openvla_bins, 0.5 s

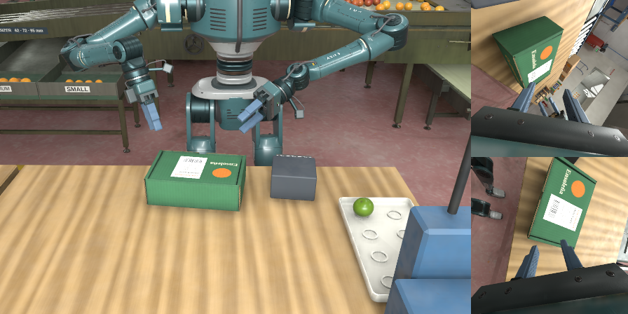R -218 -86 1197, 29 92 26, 41 12 -90, 43. L 22 -92 1198, -73 64 -22, -8 -41 -91, 55. Base. Camera 692, 1 -87 -49

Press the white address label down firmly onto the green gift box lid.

93 110 126 127 128 128 204 128 128 128 128 128 128 128 128 128 128
